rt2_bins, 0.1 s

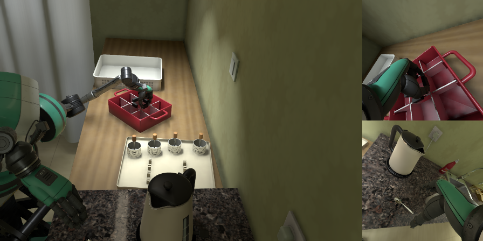R 500 -238 310, 0 0 -100, 100 0 0, 96, tips 15 -12 123, 21 106 124, 4 106 125, -13 107 122, -28 104 102. L 375 638 81, 1 1 -100, -43 -90 -2, 16, tips 15 -25 124, 15 -67 125, 6 -45 63, -10 -42 56, -22 -42 51. Base. Camera 880 -678 960, -19 80 -56, 96 28 8

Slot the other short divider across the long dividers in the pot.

0 128 128 128 128 128 128 0 128 128 128 128 128 128 128 128 128 128 128 128 128 128 128 128 128 128 128 128 128 206 128 131 128 128 124 128 128 128 128 128 128 128 128 128 128 128 128 128
